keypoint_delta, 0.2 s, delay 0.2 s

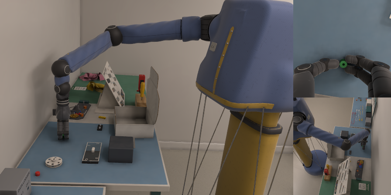R -377 664 1233, 2 100 -3, 26 -3 -97, 14, tips 0 -19 158, 15 17 160, -15 17 160. Camera 666, 3 32 95, 100 -8 0

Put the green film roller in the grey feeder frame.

R500500500501500495499501504t500501500i500496500m500496499
